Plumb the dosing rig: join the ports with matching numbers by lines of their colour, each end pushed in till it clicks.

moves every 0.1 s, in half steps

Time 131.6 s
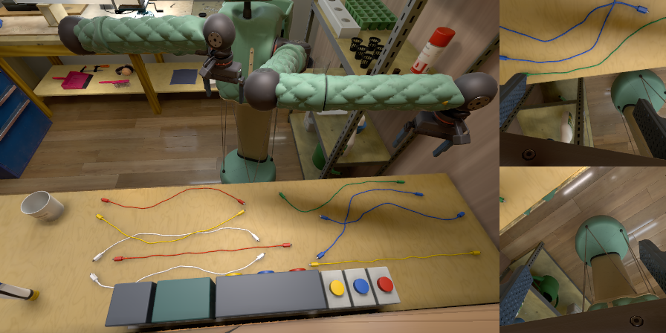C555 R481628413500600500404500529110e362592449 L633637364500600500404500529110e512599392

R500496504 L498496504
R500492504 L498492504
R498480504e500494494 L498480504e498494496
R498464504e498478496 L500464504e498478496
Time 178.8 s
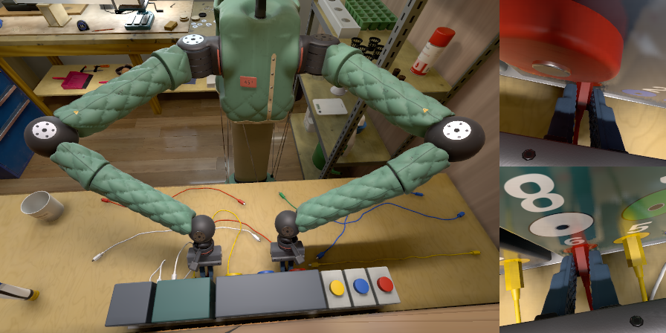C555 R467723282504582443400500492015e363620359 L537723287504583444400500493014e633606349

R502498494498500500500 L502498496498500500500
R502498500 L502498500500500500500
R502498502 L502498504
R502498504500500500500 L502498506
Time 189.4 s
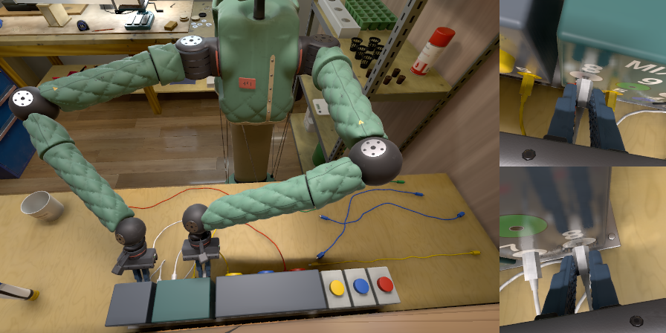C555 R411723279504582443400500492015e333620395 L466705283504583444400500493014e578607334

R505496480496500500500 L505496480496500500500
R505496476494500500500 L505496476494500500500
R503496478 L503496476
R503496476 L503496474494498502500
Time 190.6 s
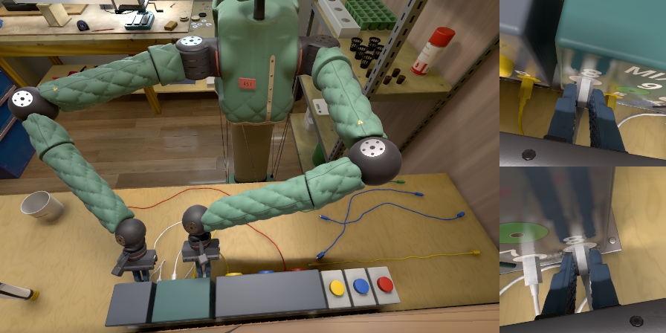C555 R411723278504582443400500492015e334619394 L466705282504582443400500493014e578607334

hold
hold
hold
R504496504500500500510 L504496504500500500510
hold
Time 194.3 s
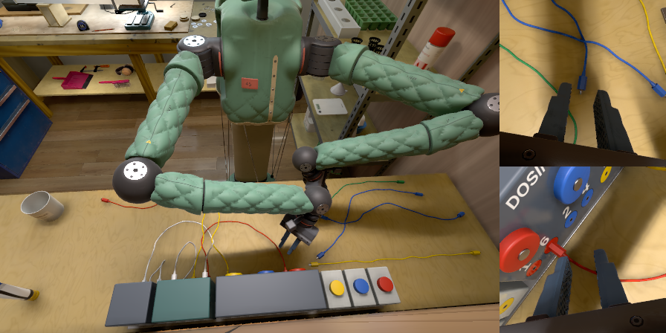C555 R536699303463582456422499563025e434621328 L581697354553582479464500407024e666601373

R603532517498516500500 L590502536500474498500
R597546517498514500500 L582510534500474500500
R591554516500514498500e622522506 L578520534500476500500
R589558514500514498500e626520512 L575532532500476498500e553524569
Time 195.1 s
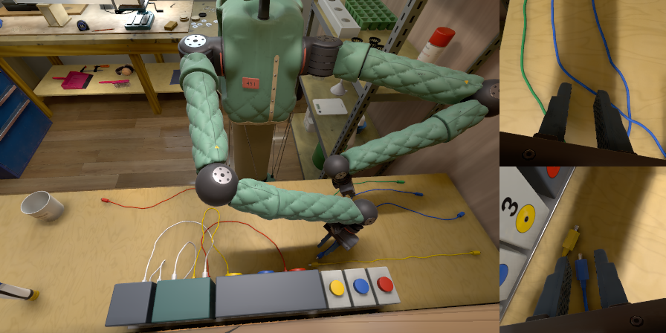C555 R575721308454582465438499579025e480632331 L613711365557582500500500400024e688611401

R524546507498512498500 L518548509500480500500
R506532504498508498500 L504532506500486500500
R500518502500504500500 L496518504500492500500
R496506502500502500500
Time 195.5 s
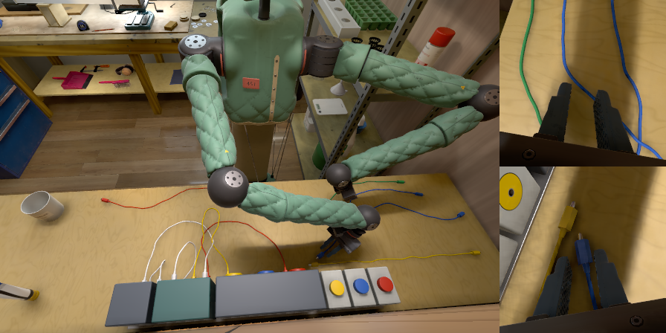C555 R578729309452582468444500583025e485638333 L616719367557582506511500401024e688615401

L498500502
hold
hold
R498498502
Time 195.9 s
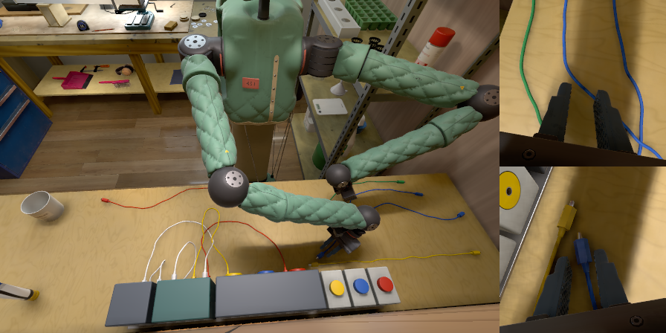C555 R578729309452582468444500583025e486639333 L616719367557582507511500401024e689616401

hold
R494498502 L494496500
R492498502 L492496500
L492498502
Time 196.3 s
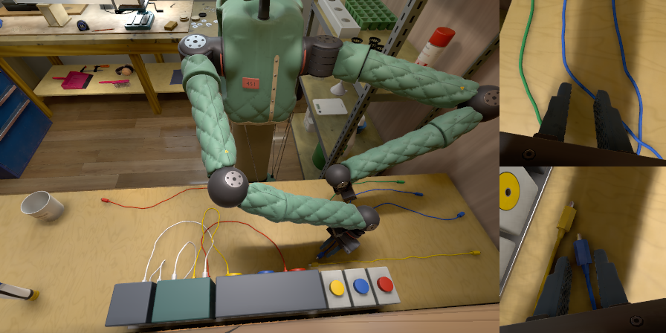C555 R578730309452582468444500583025e485639333 L615719366557582507511500401024e688616400

hold
hold
hold
R494504500 L498496502
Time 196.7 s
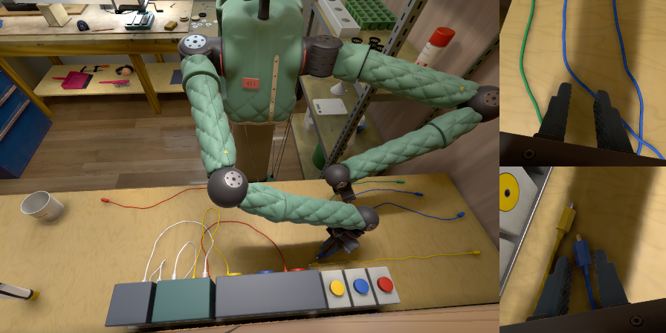C555 R577730309452582468444500583025e485639333 L615720366557582507511500401024e688616400

R490512496500498498500 Le496494494
R488518493
R490518496
R492516500
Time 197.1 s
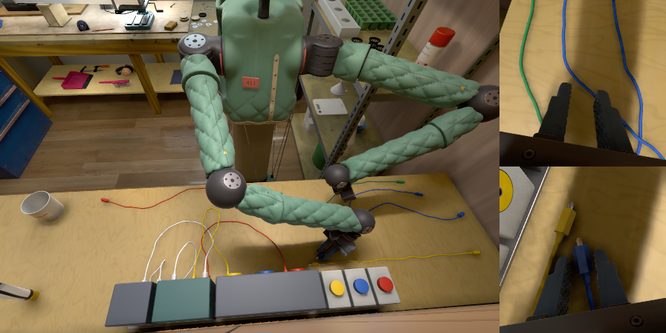C555 R576734307453582468443500582025e484640333 L615720366557582507511500401024e688615399

R496508500
hold
hold
hold
R496498502500500500475
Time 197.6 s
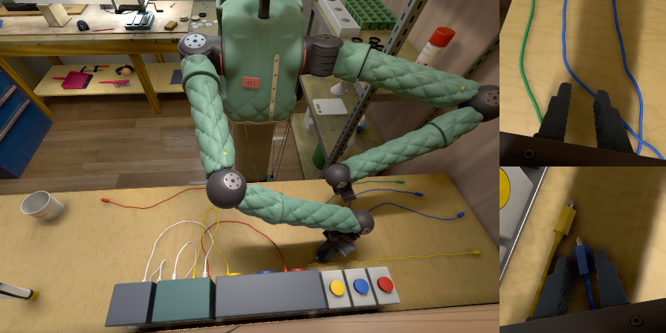C555 R576735307453582468443500582025e484641333 L615719366557582507511500401024e688615400

hold
hold
hold
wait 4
R490492504
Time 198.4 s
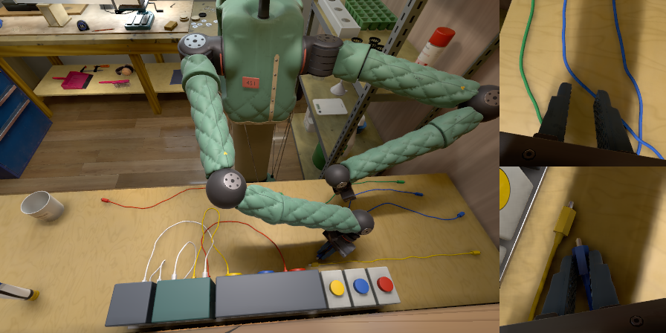C555 R575735307453582468443500582015e484641333 L615719366557582507511500401024e688615400

R480484505
R460470504500502500500
R444458507500504500500
R422446508
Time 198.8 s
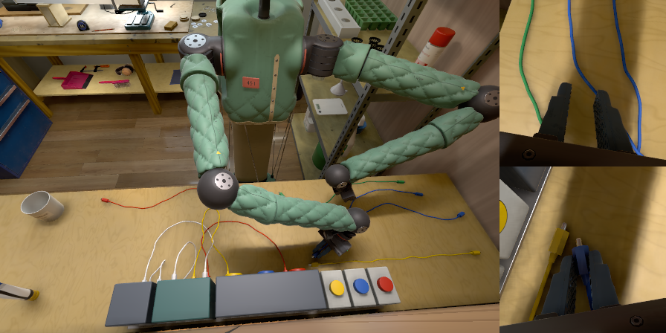C555 R570731307453582468444500583015e476637331 L615720366557582507511500401024e688615399

R409440512500504500500e421474482
R401444515500506500500e421456484
R395454521e427434487
R393468529500506502500 L498496500
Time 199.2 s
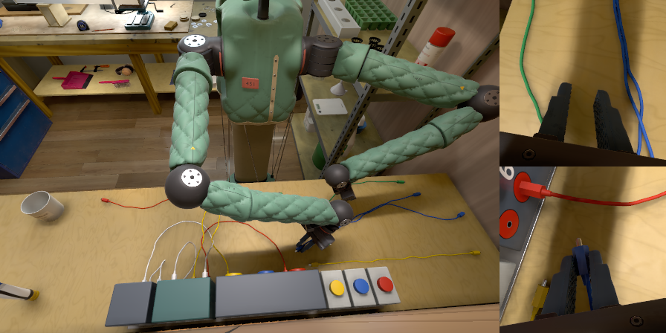C555 R549720310452582469446501584015e458626328 L615719366557582507511500401024e688615400

R390484535 L496500498
R388492539502506500500 L490498494
R388496539502506500500 L486498491
R388500539 L484498489
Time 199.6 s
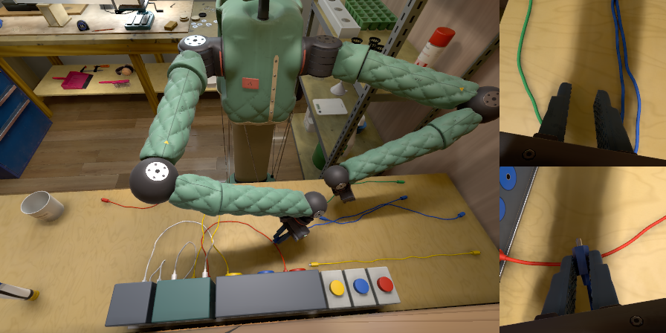C555 R527718318451582471449500586015e438621328 L614720365557582507511500401024e687615398

R390498539500504502500 L485498487
R388498541500506500500 L485498487
R390498541500506500500 L487498487
R390498539 L486498489
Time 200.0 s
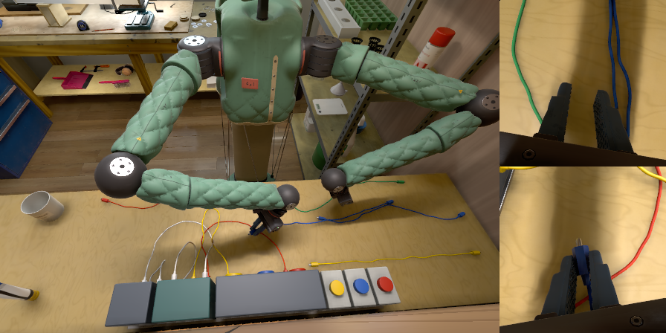C555 R505718325450582472452500588015e418619331 L611720362557582507511501401024e685616395

R390496539500504502500 L485498487
R390498539500506502500 L485498487
R388498539500506500500 L485498487500498500500e479494471
R390498539500504500500 L485498487e481496473
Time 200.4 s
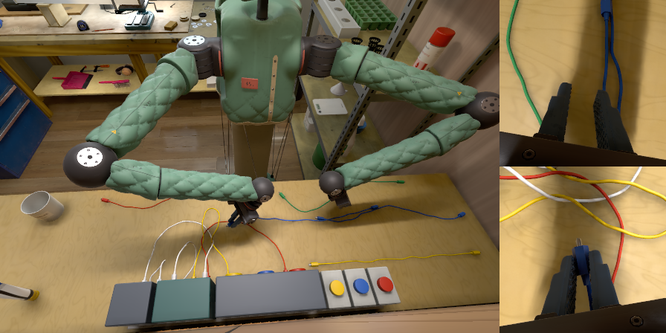C555 R485718332449582473454500589015e398617338 L608720359557582507511501401024e682615391

R388498539502504500500 L485496485
R398498537502504500500 L484498489
R406496534500506500500e411506552 L486498489
R423498528e428512547 L490498492
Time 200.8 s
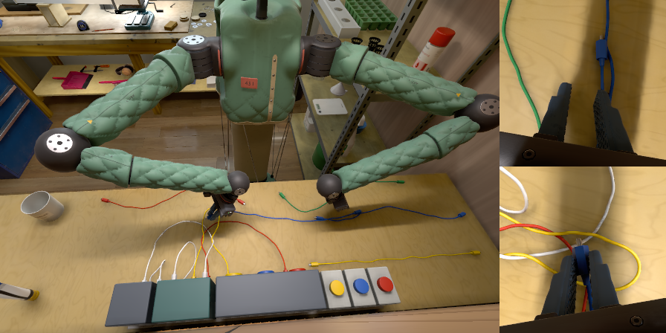C555 R462718340449582476457500590015e378616348 L605720356557582507512501401024e680615388

R437500523500504502500 L492498494
R457498516 L494498496
R473496511500502500500 L496498498
L498498500
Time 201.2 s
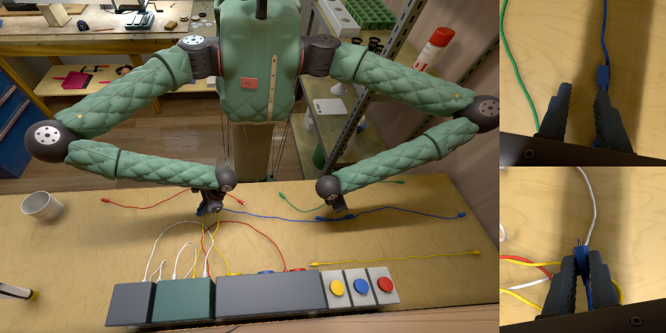C555 R452718344448582477459500591015e368617355 L604720355557582507512501401024e679615386

R496498504
hold
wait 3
R500498502 L500496504
R502498504
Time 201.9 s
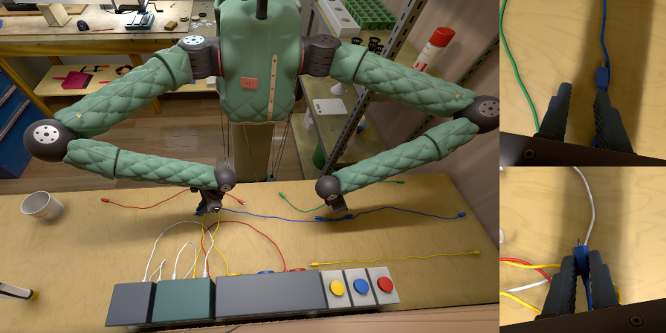C555 R452718344448582477459500591015e367617355 L604720354557582507512501401024e678615386

hold
L500498502
hold
hold
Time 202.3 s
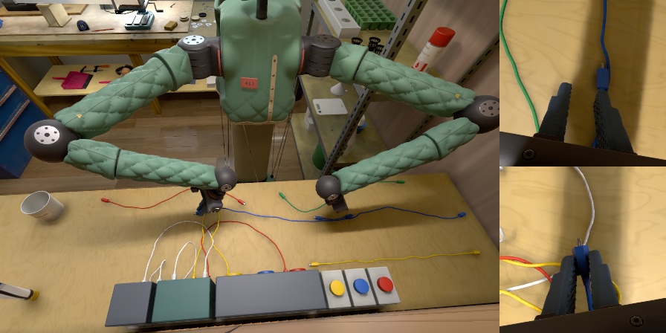C555 R452718344448582477459500591015e368617355 L604720355557582507512501401024e679615386

L498496498498498500500
L498496492498494500500
L497492478500488500500
L500492468500482498500
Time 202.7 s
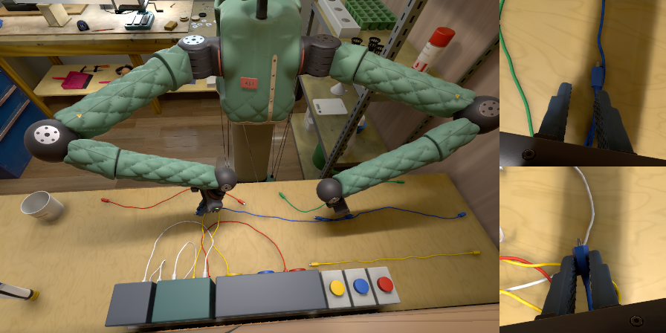C555 R452718344448582477459500591015e368617355 L604719351556582510518500402024e678615386

L504500464500480498500
L511512475500484500500
L521526489498490500500
L528538503
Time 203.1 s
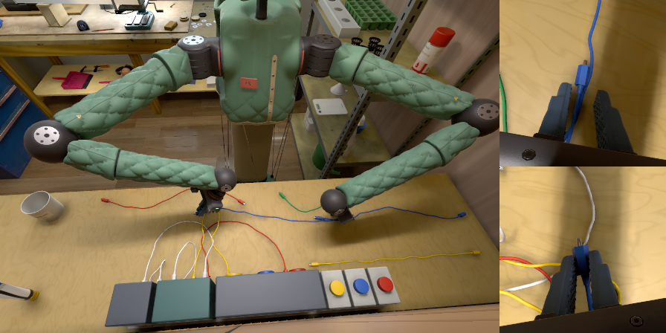C555 R452718344448582477459500591015e368617355 L607723347555582516527500404024e677617385

L531544512e504518504
R500496502 L530540509500500500500e502514502
L524532509
L516522507
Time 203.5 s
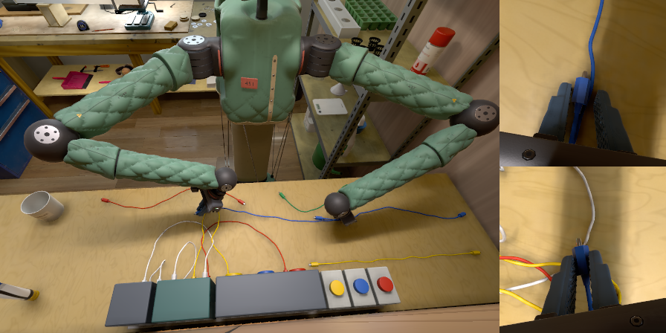C555 R452718344448582477459500591015e368617355 L613731348555582516528500404024e679620387

L510516506
L504508504
L498500510
L495498520
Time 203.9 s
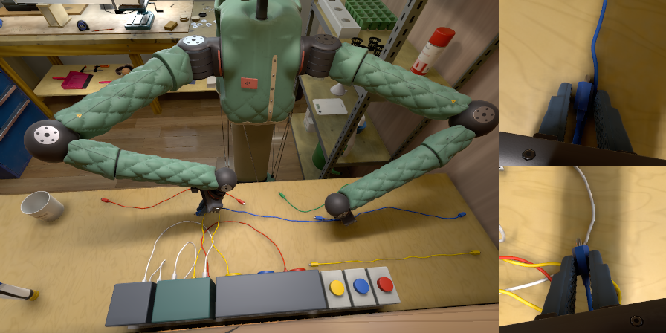C555 R452718344448582477459500591015e368617355 L614734349555582516528500404024e680621388

L493496524
L493498524
L495502512
L498508502
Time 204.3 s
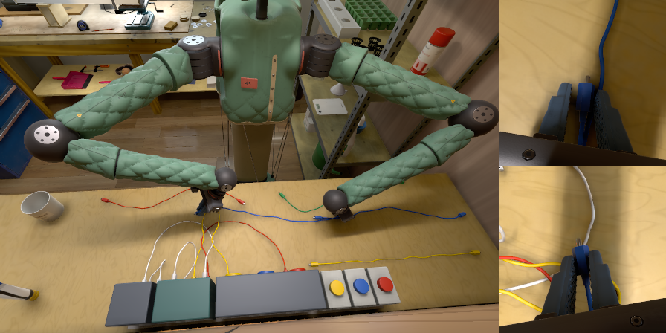C555 R452718344448582477459500591015e368617355 L613734353555582515527499404024e680622389

L500506498
L500506498500500500476
L500506498
hold
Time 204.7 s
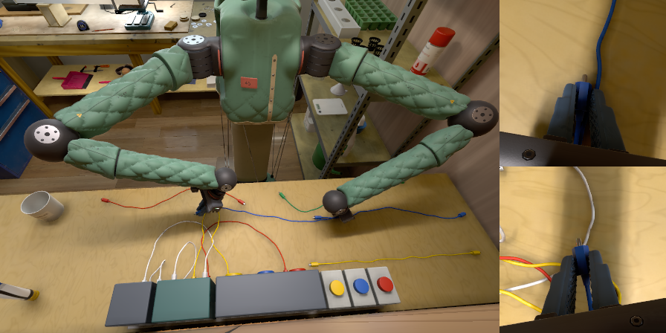C555 R452718344448582477459500591015e368617355 L613734352556581515528499404015e680622388

hold
hold
hold
R498488502 L498496502500502502500
R498478500498498500500 L494484502502504502500
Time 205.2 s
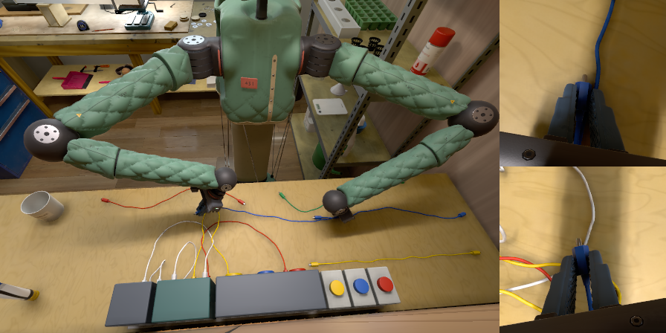C555 R452717344448582477459500591015e368617355 L613734352556582515527499404014e680622388

R496460498496494500500 L486466497502510502500
R494446494494488498500 L474446491500518500500e485470479
R489434485494482496500 L457432480500528500500
R483428479492478496500 L437428471500534498500
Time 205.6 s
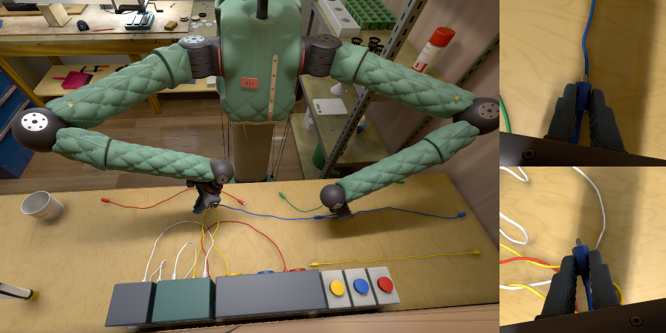C555 R451706341452582469450504587015e363610359 L607723348557582507512500401014e679617386

R479434469490476494500 L422436462500536498500
R480450467490474494500 L416452458500536498500
R480472463490474494500 L414474456500538498500
R482484463490474494500e458490546 L412488454500540500500e427488424
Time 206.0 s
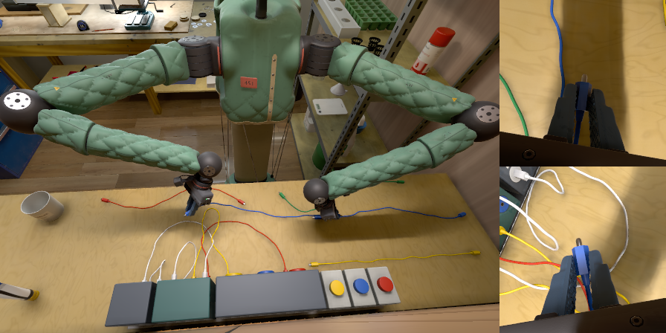C555 R447697335461581457438511577015e353604369 L592715341558581494490500401014e668612374

R482494463492474492500e458494548 L414498454500540500500e425490428
R482496465492472492500 L414498454500540500500e423490434
R482496465492472492500e449522558 L412496456498540500500
R482498467492474492500e447540562 L412496456498540500500
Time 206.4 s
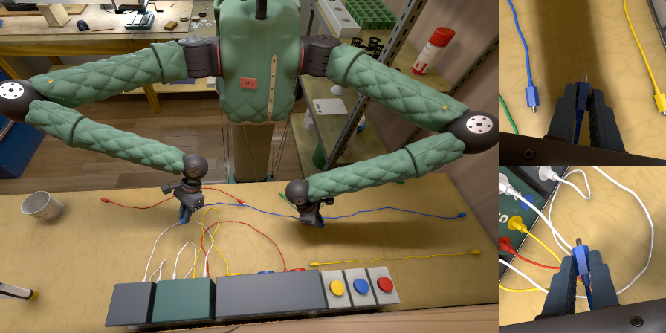C555 R443697326476581446424519562015e343604381 L572715330554581476459500409014e653609361

R480498465492474490500 L412498456498540500500
R482498465492474490500 L416498456500540500500
R484496463492472490500 L416498454500540500500
R486498463492472490500e463522556 L416498452500540500500
